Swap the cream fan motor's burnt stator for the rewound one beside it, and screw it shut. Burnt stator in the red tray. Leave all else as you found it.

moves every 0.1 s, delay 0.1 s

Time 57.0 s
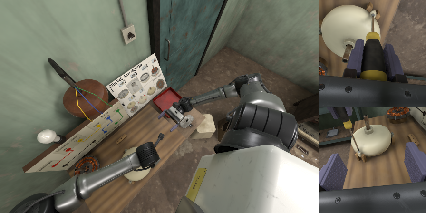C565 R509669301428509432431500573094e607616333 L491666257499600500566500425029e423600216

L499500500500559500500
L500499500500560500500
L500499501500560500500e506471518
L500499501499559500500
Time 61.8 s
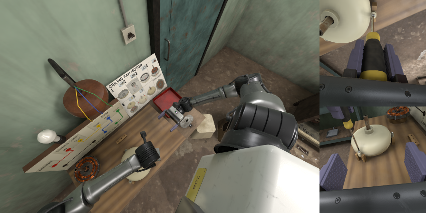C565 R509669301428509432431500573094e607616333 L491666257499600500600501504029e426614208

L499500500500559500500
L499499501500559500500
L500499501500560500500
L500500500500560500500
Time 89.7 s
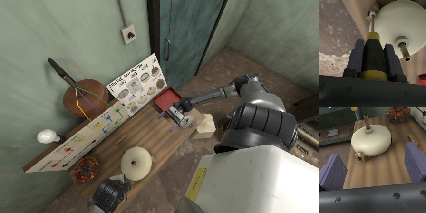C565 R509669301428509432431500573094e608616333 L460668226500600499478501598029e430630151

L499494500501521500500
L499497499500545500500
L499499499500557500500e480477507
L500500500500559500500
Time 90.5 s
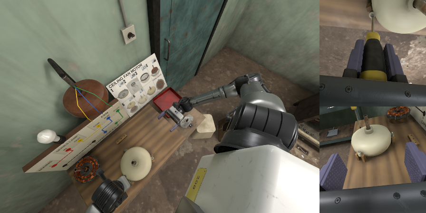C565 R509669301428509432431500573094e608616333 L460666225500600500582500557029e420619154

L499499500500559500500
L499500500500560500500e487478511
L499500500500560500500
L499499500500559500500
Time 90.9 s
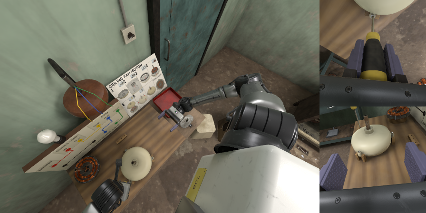C565 R509669301428509432431500573094e607616333 L460666225500600500597500474029e414609158

L500499500500560500500
L500500501500560500500e490477515
L499500501500560500500
L499499501500560500500
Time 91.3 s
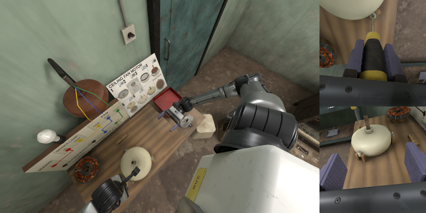C565 R509669301428509432431500573094e607616333 L460666226500600501543501410029e410601163

L500499500500560500500
L500500500500559500500e494475519
L500500501500559500500
L500499501500560501500
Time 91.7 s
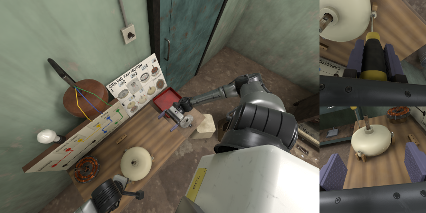C565 R509669301428509432431500573094e608616333 L460666226500600501459501409029e407591170

L501500500500560501500
L501500500499555500500
L500504501499535500500
L500507500500514500500e501503503
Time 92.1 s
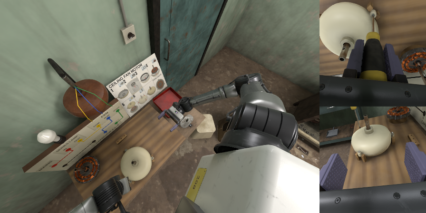C565 R509669301428509432431500573094e607616333 L460666226500600500405500467029e406581178

L500506499e501508496
L500503500
hold
hold
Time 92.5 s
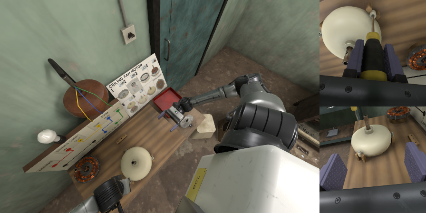C565 R509669301428509432431500573094e608616333 L460668226500600500404500473029e406582179

L500503500500475500500
L500503500500451500500
L500503500501440500500
L500503499501439500500
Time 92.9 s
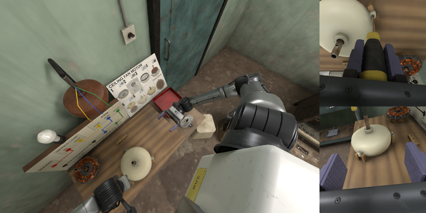C565 R509669301428509432431500573094e607616333 L460668226499600500424499435029e406586176

L500503500501439499500e506525479
L500503500501439499500
L500503500501439499500
L501503500501439500500
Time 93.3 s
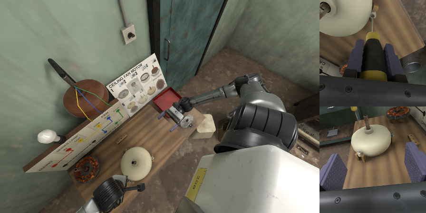C565 R509669301428509432431500573094e608616333 L460668226499600499501499400029e409597168

L501503500501438500500e510524483
L501503500502439499500
L501503500502439499500
L501502500502439499500e513522485
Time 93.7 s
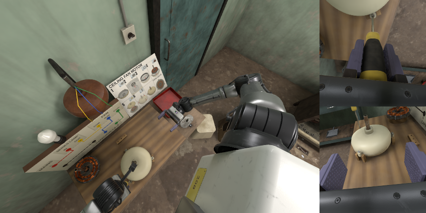C565 R509669301428509432431500573094e608616333 L460668225499600499577500436029e413606161

L501503501501438500500
L501503501501439500500
L501503501502439500500e514521488
L501502501502438500500
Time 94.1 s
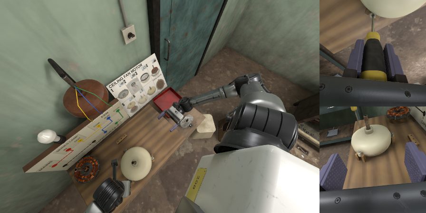C565 R509669301428509432431500573094e608616333 L460668225499600499598501517029e418615157

L500503502502438500500
L500503502501439500500
L500502502502439500500
L500502501502439500500e519520490
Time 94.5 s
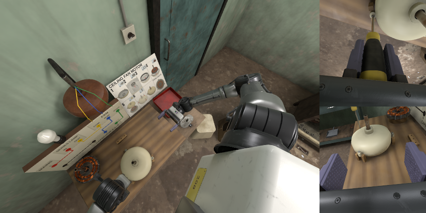C565 R509669301428509432431500573094e608616333 L460667226500600499559501581029e424624153

L500502501502439500500
L499502502501443500500
L499498501501463500500e510509497
L500494501501489500500e495494500
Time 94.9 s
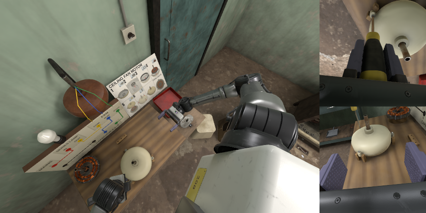C565 R509669301428509432431500573094e608616333 L460668226500600499472501596029e432632150

L499494500501519500500e483482504
L499497500500543500500e479478506
L500500499500555500500
L500500499500558500500
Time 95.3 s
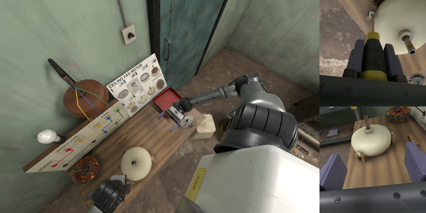C565 R509669301428509432431500573094e607616333 L460666226500600500508500600029e427627152

L500500499500559500500
L499499500500560500500e483478509
L499499500500560500500
L499499500500560500500
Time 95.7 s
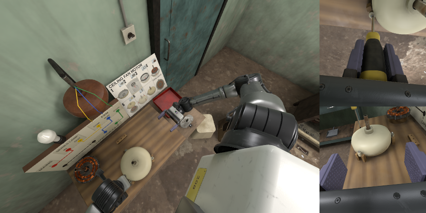C565 R509669301428509432431500573094e607616333 L460666226500600500581500559029e420619154

L500500499500558500500
L500500499500558500500
L500500500500558500500
L499499501500559500500
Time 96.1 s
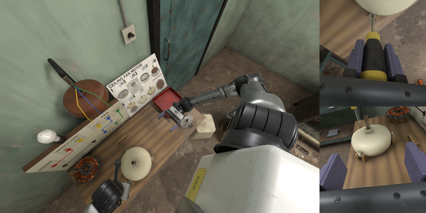C565 R509669301428509432431500573094e608616333 L460666225500600501598500478029e415611158

L499499501500559500500
L499499500500560500500
L500500500500560500500
L500500501500560500500
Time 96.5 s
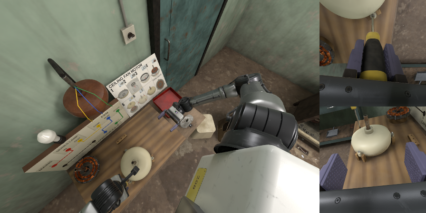C565 R509669301428509432431500573094e608616333 L460666226500600501546501411029e411603162

L500500501500559500500e492476518
L500499501500559501500
L499499500500560501500
L500500500499560500500
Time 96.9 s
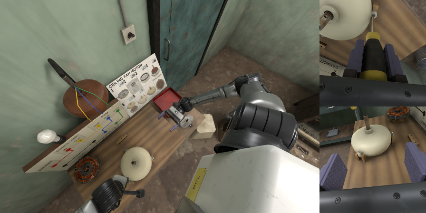C565 R509669301428509432431500573094e608616333 L460666226500600501462501407029e408593169

L500500501499560500500
L501500501500558500500e497475522
L500503500500540500500
L500507500
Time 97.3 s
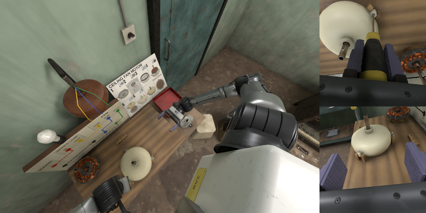C565 R509669301428509432431500573094e608616333 L460666226500600500406500466029e406583177

L501506500500503500500
L500503500
hold
hold
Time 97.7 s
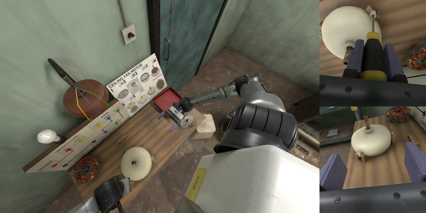C565 R509669301428509432431500573094e608616333 L460667226500600500404500473029e406582179

L500503500500475500500
L500502500500451500500
L500502499501440500500
L500503499501439499500e505525478
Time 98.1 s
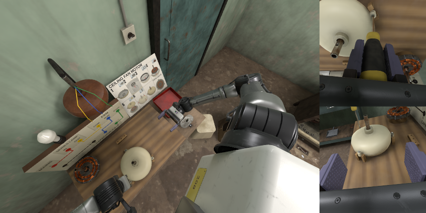C565 R509669301428509432431500573094e608616333 L460667226499600500424499434029e406587175

L500503500501439499500
L500502500500439499500
L501503500501439499500
L501503500501439499500
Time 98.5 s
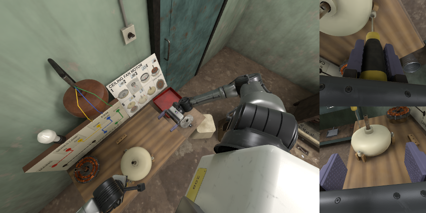C565 R509669301428509432431500573094e608616333 L460667226499600499501499400029e409597167

L501503500501439499500e510523483
L501502500502439499500
L501503500502439499500
L501503501502439499500
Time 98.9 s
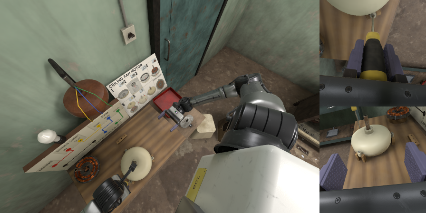C565 R509669301428509432431500573094e608616333 L460668225499600499577500436029e413606161

L501503501501439499500e513521487
L501502501502439500500
L501502501502439500500
L501502502502439500500
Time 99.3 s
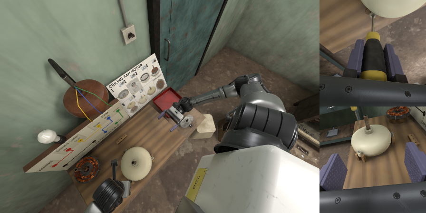C565 R509669301428509432431500573094e607616333 L460668225500600499598501518029e418615156

L501502502502439500500e516521490
L500502502502439500500
L500502502502439500500
L500502502502439500500
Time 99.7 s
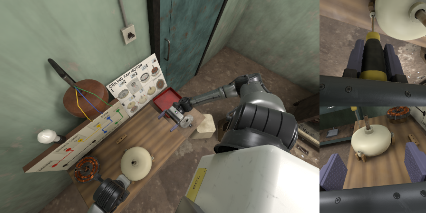C565 R509669301428509432431500573094e607616333 L460668225500600499550501587029e424624153

L499502502501439500500e520521492
L499502502501443500500
L499498501502463500500e510509496
L500494500502488500500e495495499
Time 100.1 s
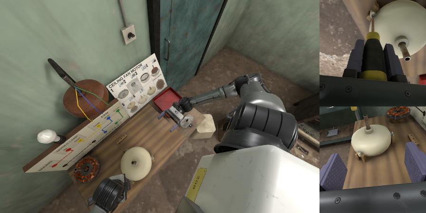C565 R509669301428509432431500573094e607616333 L460667226500600499472501596029e432632151

L499494500501519500500e482482504
L499497500500543500500e479477506
L499499500500555500500
L500500499500559500500
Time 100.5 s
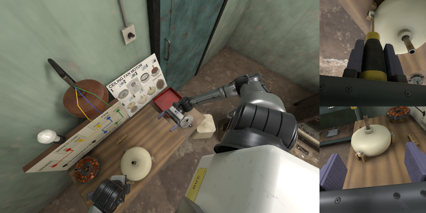C565 R509669301428509432431500573094e608616333 L460666226500600500508500600029e427627152

L500500499500559500500
L500500499500560500500
L499499500500559500500e484478509
L499499500500559500500
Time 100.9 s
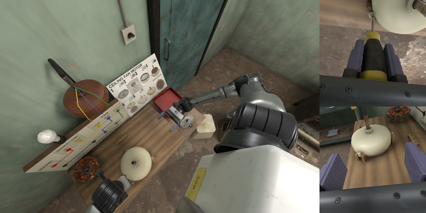C565 R509669301428509432431500573094e607616333 L460666226500600500581500559029e421619154

L499499500500559500500e490484507
L500500499500558500500
L500500500500558500500
L499500501500559500500
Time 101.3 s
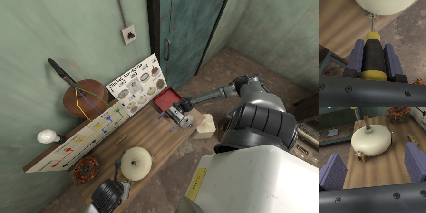C565 R509669301428509432431500573094e607616333 L460666225500600500598500478029e416612157

L499499501500559500500e489478513
L500499500500559500500
L500499500500560500500
L499500500500560500500
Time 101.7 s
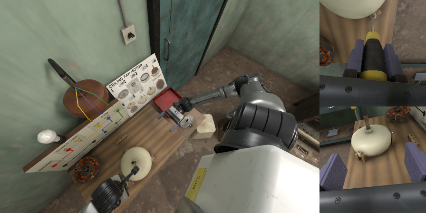C565 R509669301428509432431500573094e607616333 L460666226500600500547500412029e411603162

L499500501500559500500e492476517
L500500501500560500500
L500499501500560500500
L501499500500560500500
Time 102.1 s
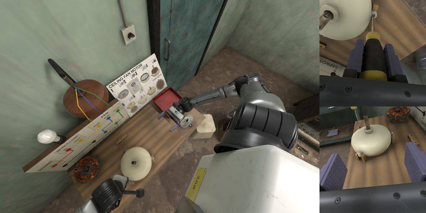C565 R509669301428509432431500573094e607616333 L460666226500600501462501407029e408594168

L500500500500560500500e496475521
L500500501500558500500
L500503501500540501500
L500507500
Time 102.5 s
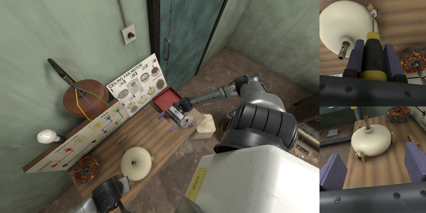C565 R509669301428509432431500573094e608616333 L460666226500600501406500466029e406583176

L501507499500503500500
hold
hold
hold
